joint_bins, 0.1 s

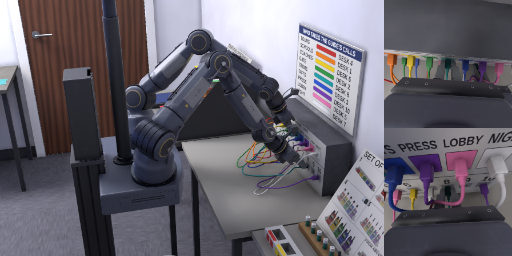R joints -37 67 -41 97 -7 -17 30, 636 -109 77, 73 1 -68, 1 -100 0, 14. L joints -30 56 -12 76 -37 33 49, 641 6 162, 50 0 -87, 1 -100 0, 14. Torso joints 531. Base. Camera -91 -1559 938, 18 90 -40, 98 -21 -3

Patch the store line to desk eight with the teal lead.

126 127 127 132 129 125 128 0 125 126 126 133 127 127 131 1 128 128 128 128
